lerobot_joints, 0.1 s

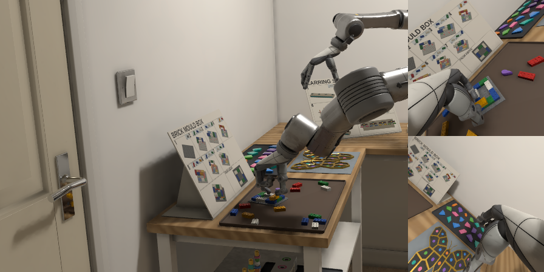R joints 35 103 -27 112 -92 58 -149, 526 -421 297, 0 0 -100, 100 0 0, 104, tips 9 -10 133, 25 112 135, 7 113 135, -11 113 131. L joints 71 49 -97 106 32 -44 77, 661 100 36, 0 -1 -100, -91 41 0, 5, tips 17 -35 123, 19 -66 124, 7 -47 80, -11 -43 71. Torso joints 722. Camera 469 1637 528, 24 -95 -19, -97 -23 -6
{"right_j1.pos": 35.0, "right_j2.pos": 103.1, "right_j3.pos": -27.4, "right_j4.pos": 112.2, "right_j5.pos": -92.5, "right_j6.pos": 58.0, "right_j7.pos": -149.4, "right_grip.pos": 100, "right_thumb_x.pos": 8.8, "right_thumb_y.pos": -10.0, "right_thumb_z.pos": 133.1, "right_index_x.pos": 24.9, "right_index_y.pos": 112.3, "right_index_z.pos": 134.9, "right_middle_x.pos": 6.5, "right_middle_y.pos": 112.7, "right_middle_z.pos": 135.3, "right_ring_x.pos": -11.4, "right_ring_y.pos": 113.1, "right_ring_z.pos": 131.3, "left_j1.pos": 71.0, "left_j2.pos": 49.4, "left_j3.pos": -96.8, "left_j4.pos": 105.9, "left_j5.pos": 32.0, "left_j6.pos": -44.4, "left_j7.pos": 77.2, "left_grip.pos": 5, "left_thumb_x.pos": 17.1, "left_thumb_y.pos": -35.2, "left_thumb_z.pos": 122.6, "left_index_x.pos": 18.7, "left_index_y.pos": -66.4, "left_index_z.pos": 124.0, "left_middle_x.pos": 6.7, "left_middle_y.pos": -46.8, "left_middle_z.pos": 79.9, "left_ring_x.pos": -10.8, "left_ring_y.pos": -43.2, "left_ring_z.pos": 70.8, "t1.pos": 721.9}

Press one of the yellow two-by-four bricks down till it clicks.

{"right_j1.pos": 34.9, "right_j2.pos": 103.1, "right_j3.pos": -27.4, "right_j4.pos": 112.2, "right_j5.pos": -92.5, "right_j6.pos": 58.0, "right_j7.pos": -149.4, "right_grip.pos": 100, "right_thumb_x.pos": 8.8, "right_thumb_y.pos": -9.9, "right_thumb_z.pos": 133.1, "right_index_x.pos": 24.9, "right_index_y.pos": 112.2, "right_index_z.pos": 134.9, "right_middle_x.pos": 6.5, "right_middle_y.pos": 112.7, "right_middle_z.pos": 135.4, "right_ring_x.pos": -11.4, "right_ring_y.pos": 113.0, "right_ring_z.pos": 131.4, "left_j1.pos": 71.0, "left_j2.pos": 49.4, "left_j3.pos": -96.9, "left_j4.pos": 105.9, "left_j5.pos": 32.1, "left_j6.pos": -44.4, "left_j7.pos": 77.2, "left_grip.pos": 0, "left_thumb_x.pos": 18.1, "left_thumb_y.pos": -41.4, "left_thumb_z.pos": 122.6, "left_index_x.pos": 18.7, "left_index_y.pos": -60.8, "left_index_z.pos": 124.0, "left_middle_x.pos": 6.2, "left_middle_y.pos": -46.9, "left_middle_z.pos": 80.6, "left_ring_x.pos": -10.8, "left_ring_y.pos": -43.3, "left_ring_z.pos": 71.2, "t1.pos": 721.9}
